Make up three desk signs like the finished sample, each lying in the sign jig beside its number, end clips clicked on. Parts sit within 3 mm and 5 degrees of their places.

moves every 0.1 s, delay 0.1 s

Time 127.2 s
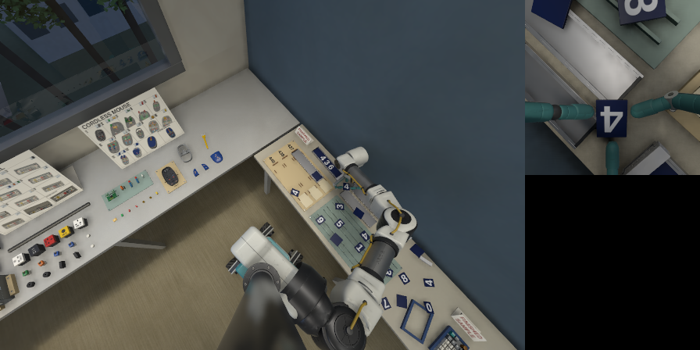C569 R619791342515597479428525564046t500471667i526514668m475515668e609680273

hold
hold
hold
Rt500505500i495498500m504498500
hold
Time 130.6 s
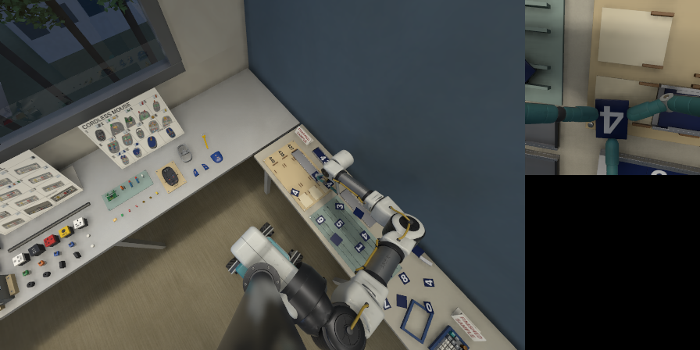C569 R592788345507600494481508598036t500476667i521512667m479512666e614680268

R494500501t500502500i498497499
Rt500502499
hold
Rm501500500
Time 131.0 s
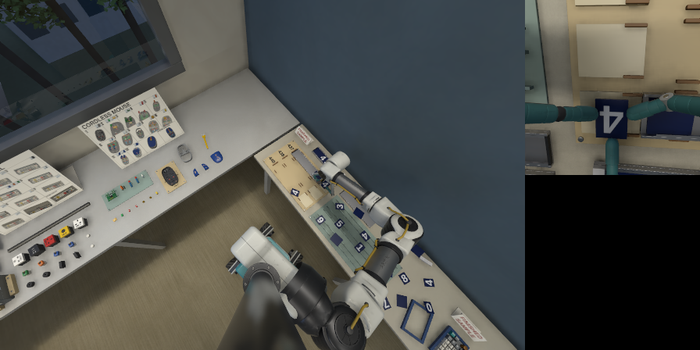C569 R588788345506600495488505599036t500475667i521512667m480511666e613681268

R499500500502500497500
R499502500504500493500
R499504500504500492500
R499504501503500494500
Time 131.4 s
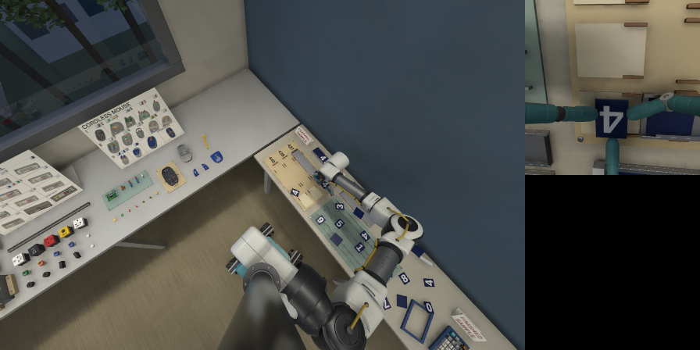C569 R588789345508600497488504599036t500475667i521512667m480512667e613681268

R498503500
R498502499501500498500
R497501499500500500500
R498500499499500502500
